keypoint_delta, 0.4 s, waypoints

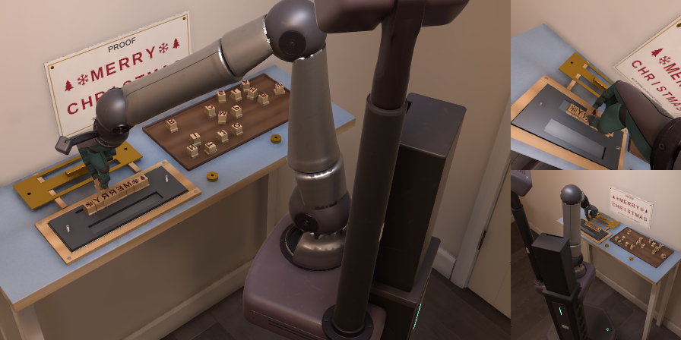R -297 938 1027, 7 99 -8, -65 11 75, 5, tips 15 33 124, 16 61 125, 7 45 62, -10 42 56, -22 42 51. Base. Camera 1013, 1 66 75, 100 -2 0

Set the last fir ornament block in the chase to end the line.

R457515463497500501504499494t501513496i502486496m500500500r500499500l500500500 B500500500
